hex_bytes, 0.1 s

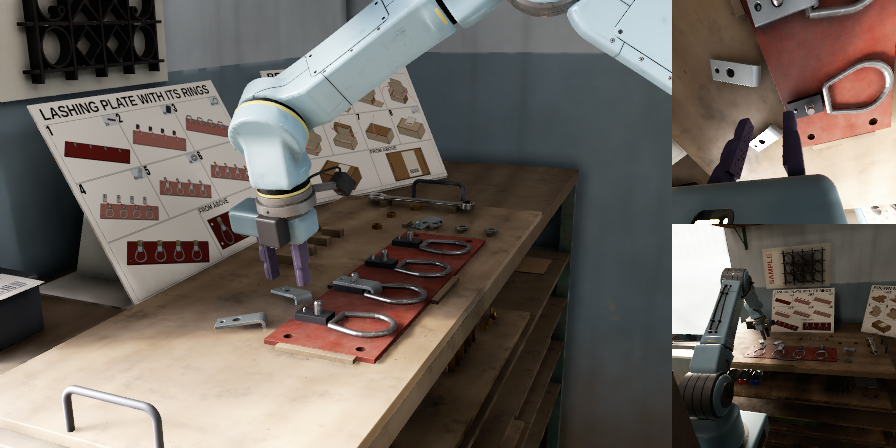R -50 298 861, 11 98 18, 84 0 -54, 36. Base. Camera 1187, 0 26 96, 100 2 0

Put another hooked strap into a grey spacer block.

7617EA7E07A57D4A07809800800800
